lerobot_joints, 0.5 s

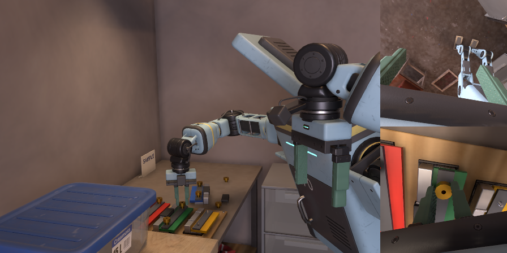R joints 104 78 -94 114 -95 81 135, 407 -415 60, -1 0 -100, -99 16 1, 23. L joints 169 73 -108 119 -56 115 -129, 311 368 365, 0 1 -100, 0 -100 -1, 110. Torso joints 454. Base. Camera 653 941 589, -20 -96 -17, -98 21 -3
{"right_j1.pos": 104.5, "right_j2.pos": 77.8, "right_j3.pos": -94.2, "right_j4.pos": 113.6, "right_j5.pos": -95.1, "right_j6.pos": 81.3, "right_j7.pos": 135.4, "right_grip.pos": 21, "left_j1.pos": 168.8, "left_j2.pos": 73.3, "left_j3.pos": -107.9, "left_j4.pos": 119.4, "left_j5.pos": -55.9, "left_j6.pos": 114.8, "left_j7.pos": -129.1, "left_grip.pos": 100, "t1.pos": 454.1, "forward.pos": 0.0, "left.pos": 0.0, "turn_left.pos": 0.0}

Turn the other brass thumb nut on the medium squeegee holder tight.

{"right_j1.pos": 104.3, "right_j2.pos": 77.7, "right_j3.pos": -94.0, "right_j4.pos": 113.4, "right_j5.pos": -95.0, "right_j6.pos": 81.3, "right_j7.pos": 139.0, "right_grip.pos": 31, "left_j1.pos": 168.7, "left_j2.pos": 73.4, "left_j3.pos": -108.0, "left_j4.pos": 119.4, "left_j5.pos": -56.0, "left_j6.pos": 114.7, "left_j7.pos": -129.1, "left_grip.pos": 100, "t1.pos": 454.2, "forward.pos": 0.0, "left.pos": 0.0, "turn_left.pos": 0.0}
